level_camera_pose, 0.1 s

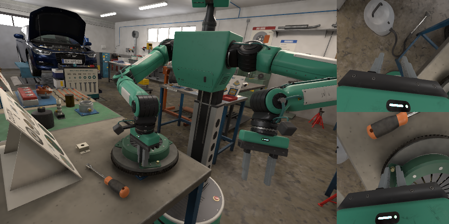R -59 371 511, -1 100 0, -69 0 73, 16. L 264 292 366, -8 94 -33, -97 1 26, 46. Base. Camera 445, 3 33 94, 100 -9 0
R485593378499600500431500573016 L566573342492594467403501526046 B500500500

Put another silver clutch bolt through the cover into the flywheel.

R485591378499600500431500573024 L566573341
